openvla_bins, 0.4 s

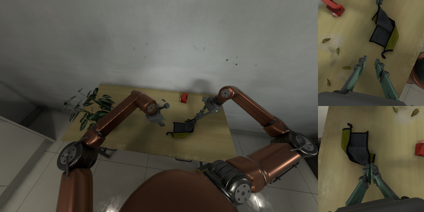R 285 84 787, -40 60 69, -18 -79 59, 2. L 22 107 727, 31 44 84, 8 87 -48, 31. Camera 743, 0 -60 -80

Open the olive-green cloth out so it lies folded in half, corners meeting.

128 128 128 128 128 128 0 175 131 155 111 152 143 57
